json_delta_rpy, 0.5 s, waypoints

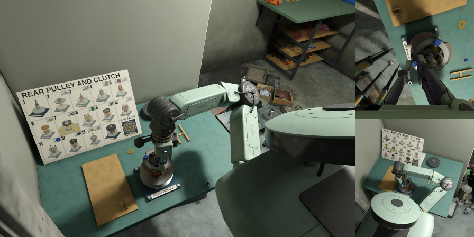R 469 167 1006, 0 0 -100, 96 -28 0, 13. Base. Camera 51 379 1699, 60 -37 -71, -46 -88 7

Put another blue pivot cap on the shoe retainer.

{"arm": {"position": {"x": 0.6, "y": -0.9, "z": -8.9}, "rotation": {"roll": 0.5, "pitch": -0.1, "yaw": 0.2}, "grip": 0.00}}
